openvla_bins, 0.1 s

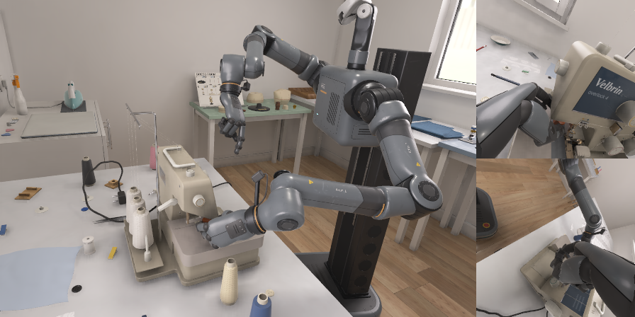R -44 -63 960, -47 79 40, 50 61 -61, 0, tips 35 77 95, 30 110 121, 6 40 65, -13 38 60. L -77 166 766, -46 16 87, 79 -37 49, 6, tips 16 -30 123, 25 -60 124, 6 -45 63, -14 -43 56. Base. Camera 1312, 6 -92 -38

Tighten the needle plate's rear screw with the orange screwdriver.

128 128 128 128 128 128 0 128 128 128 128 128 128 128 128 128 128 128 128 128 128 128 127 133 130 0 128 128 128 128 128 128 128 128 128 128 128 128 128 128 128
